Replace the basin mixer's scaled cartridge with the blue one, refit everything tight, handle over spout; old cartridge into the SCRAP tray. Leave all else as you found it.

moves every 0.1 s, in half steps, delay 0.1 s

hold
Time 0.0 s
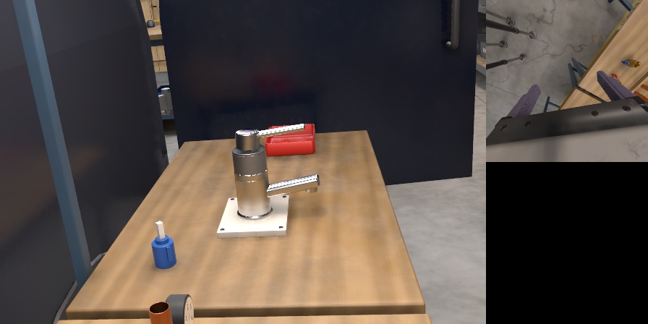C519 R579541369499600492421494439110e658502336

Re496510496
Re488526491
hold
hold
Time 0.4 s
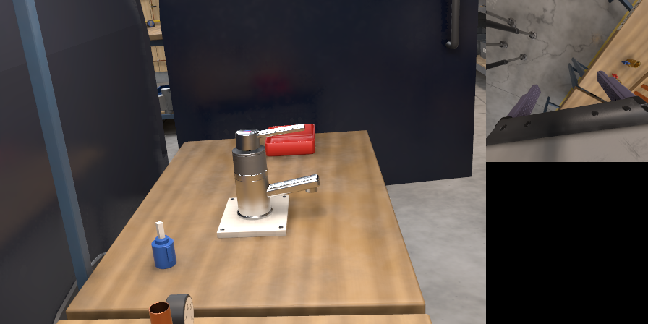C519 R579541369499600492421494439110e656506335

hold
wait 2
B502500500
B510498500
B524496500
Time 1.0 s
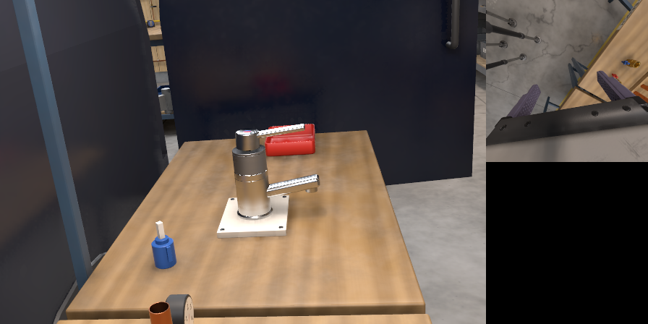C519 R578541369499600492421494439110e655506335

B538493500
B549491500
B556489500
B560489500
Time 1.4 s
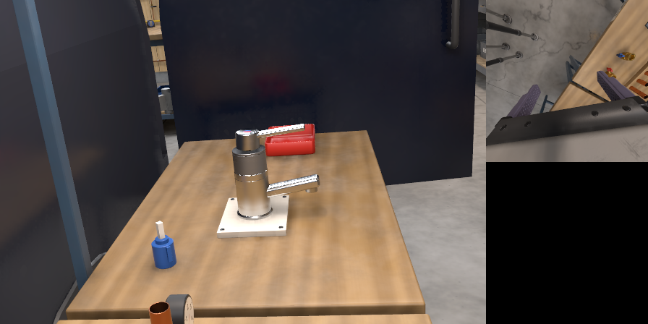C519 R562541375499600492421494439110e637506342

B561489500
B557490500
B550491500
B540493500
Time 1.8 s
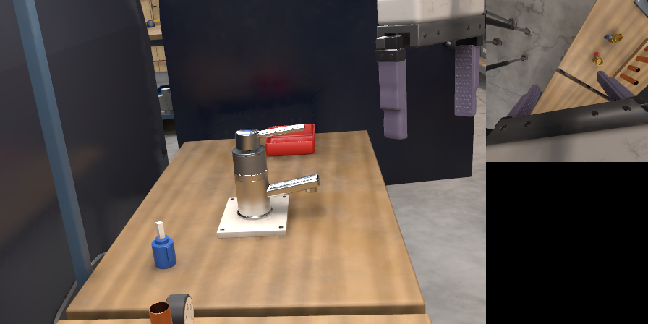C519 R537542384499600492421494439110e613506350

B527495500
B513497500
hold
hold
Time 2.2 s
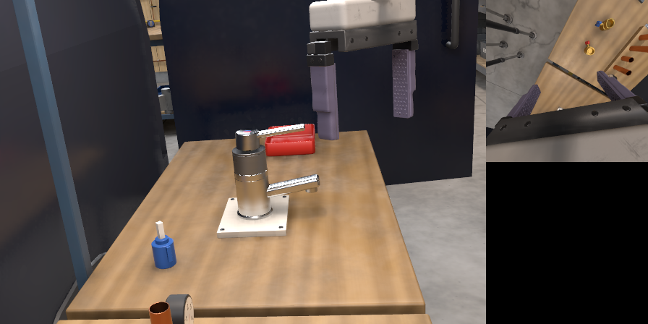C519 R527542387499600492421494439110e606506353

hold
hold
hold
hold
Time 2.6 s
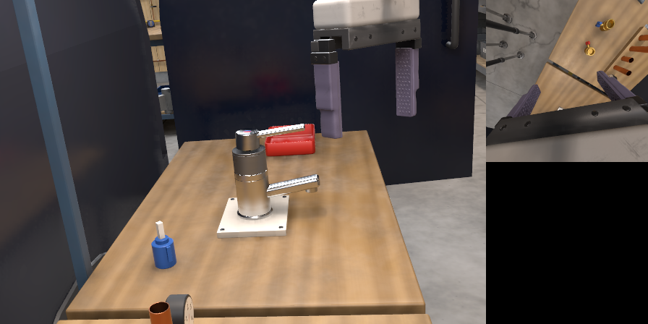C519 R528541387499600492421494439110e606506353

R489502511498510500460
R479504523494522500500
R470504532492532502500
R466504534490536501500
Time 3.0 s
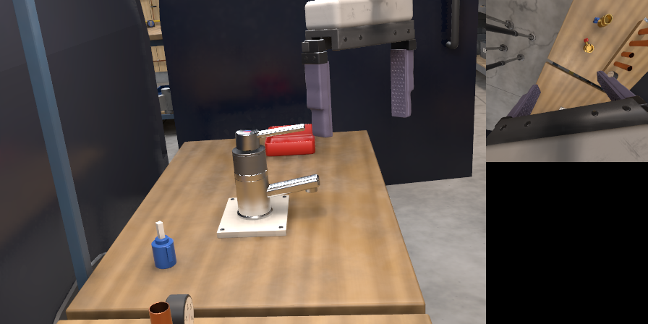C519 R525542390498599489415493448101e601506354

R464504538490538501500e455494513
R464504538490538501500e457492515
R466504540492538502500e457496515
R466506540492538502500e457498515
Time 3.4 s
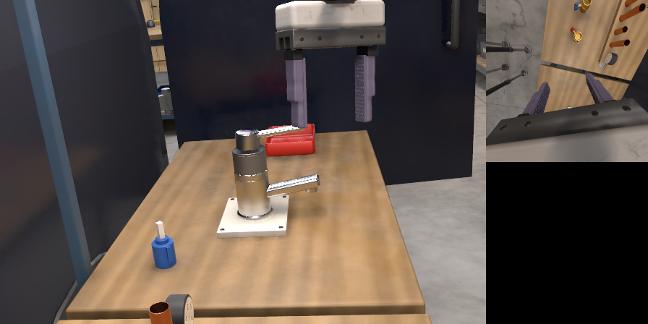C519 R518543398493598483404489474070e591505357

R467506542490538503500
R467504544490538503500
R469504546492538504500
R469504546492536504500
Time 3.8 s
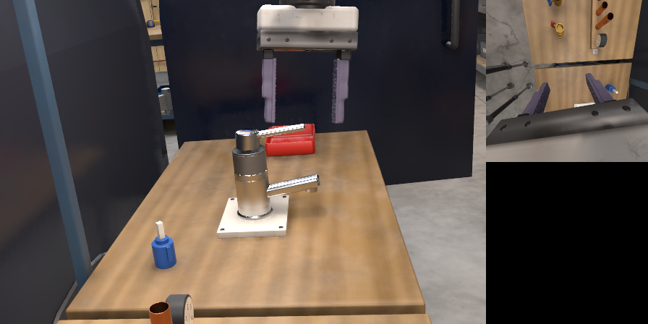C519 R511544407486597479401487503070e582505361

R471504546490536503500e465494520
R473504548490538503500e465494522
R475506551492538504500e467498520
R475506553492538504500e469498520
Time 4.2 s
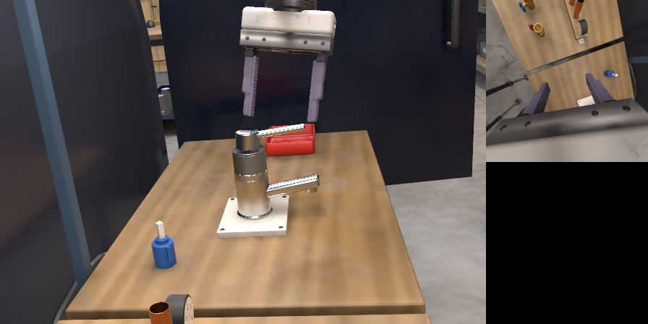C519 R504545418478595477406486531070e574504365

R479504553492538504500
R479504553492538504500
R481504553492538506500
R483504555492538506500
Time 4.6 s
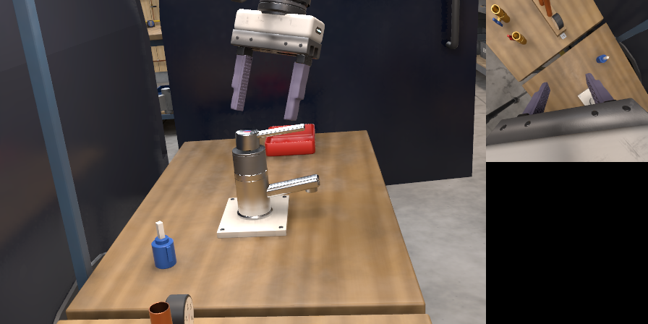C519 R500546429470593479419487557070e567505370

R485504557492538506500
R486504559492538506500e475498523
R488504559492538506500e477496523
R491504558492538506500e477498523
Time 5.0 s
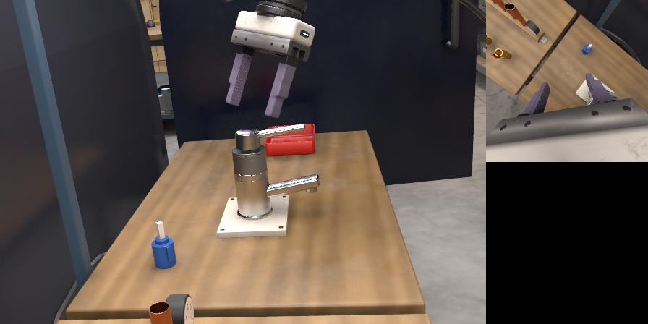C519 R496547441460590483439488578070e562504374

R492504560494538506500e477502521
R494504560494538506500
R496504560492538506500
R498506560492538506500e469524520
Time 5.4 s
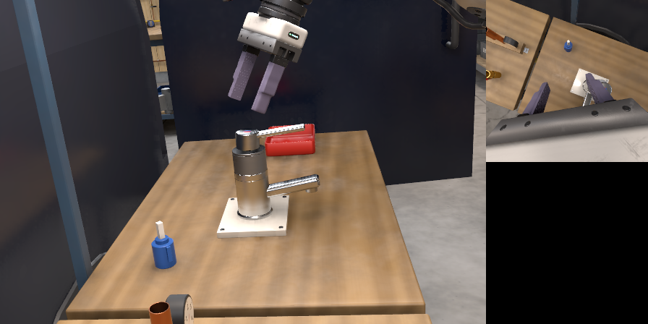C519 R495547454453588490464491593070e557505379

R500506562494538506500e465538520
R500506562494536506500
R502504562494536508500
R502502560494536508500
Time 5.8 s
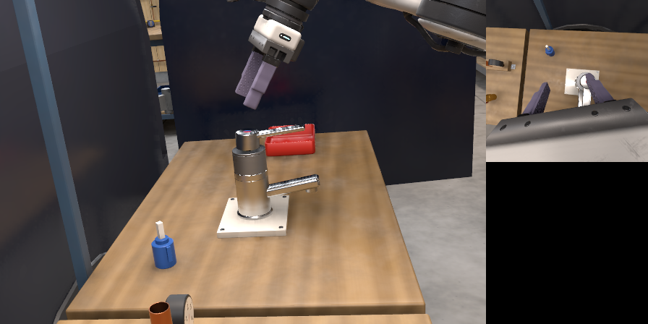C519 R495548467447585498491496600070e550510384

R503504550496532506500
R502504538496524504500
R501502522498512502500
R499500510500504500500
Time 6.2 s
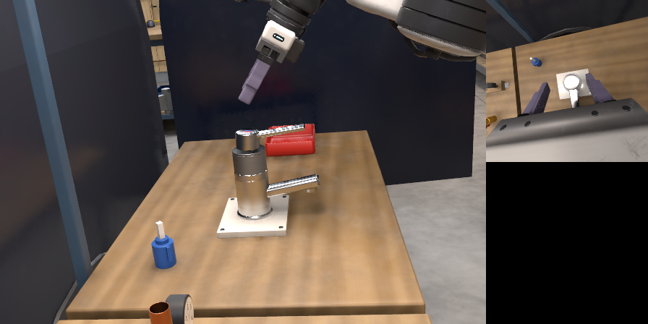C519 R496549477445583506512500599070e547512387

R500500500500502500500
hold
hold
hold
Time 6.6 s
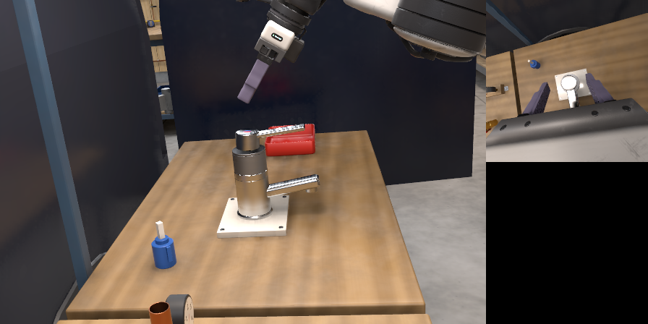C519 R496549478445583507513500599070e547512387

R490528499
R480558497e494524496
R484574497
R494570500
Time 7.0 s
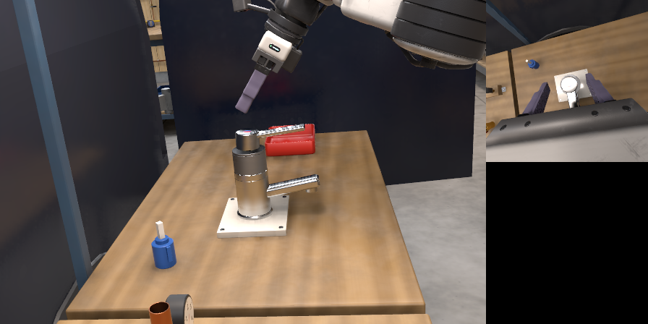C519 R493557477445583507513500599070e546516386

R500558500
R500544500
R500526498
R500514500500500500460
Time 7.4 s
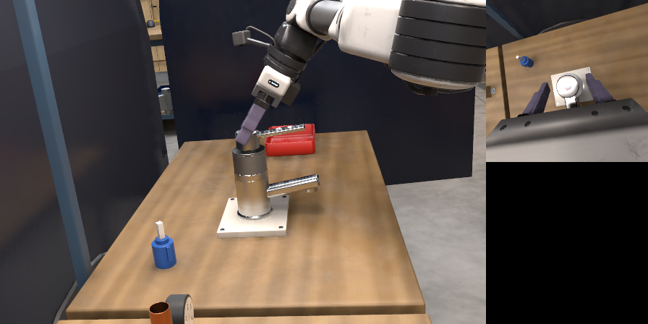C519 R493568478445583507513500599070e545521386

R500508500500500500460
R500506500500500500460
R500502500
R500500500500500500471
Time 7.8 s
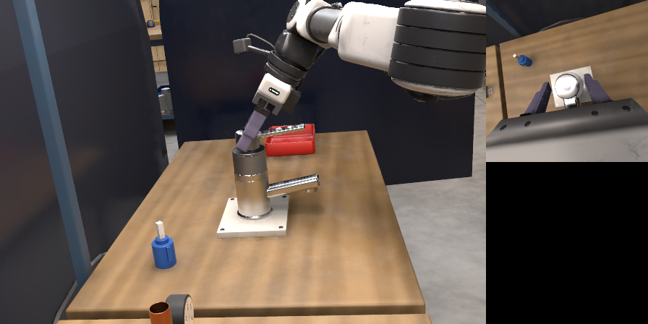C519 R493570478445583507513500599050e545522386

hold
hold
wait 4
R500484500
R500468500
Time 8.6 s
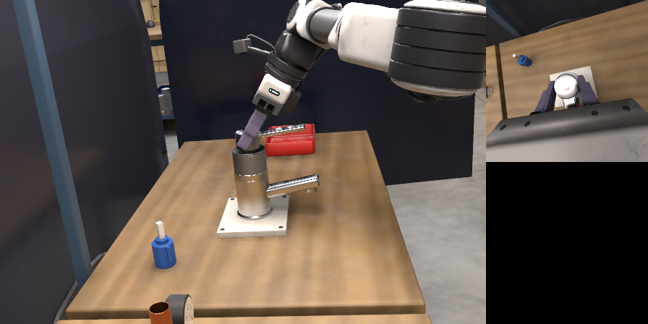C519 R493570478445583507513500599042e545521386

R500460500e506474498
R504460502
R523456515
R546460533
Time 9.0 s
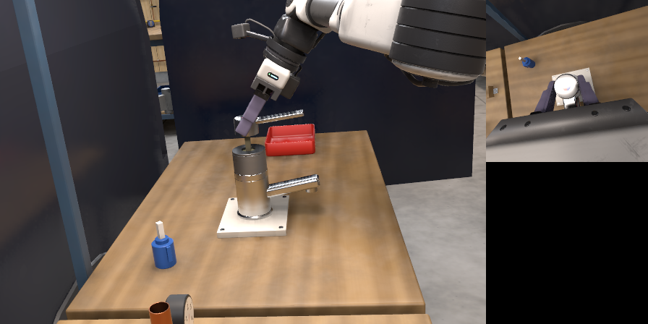C519 R493562478445583507513500599042e546516387

R567480550
R581506561
R583530561
R579546557e470498558
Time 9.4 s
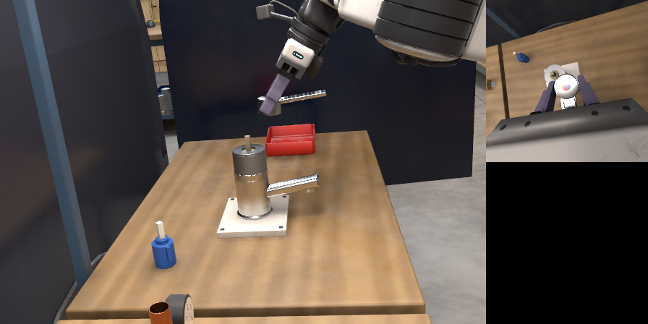C519 R508559489444583507513500599042e541513397

R563568546e473508552
R544588531
R523602515
R508608504500500500500
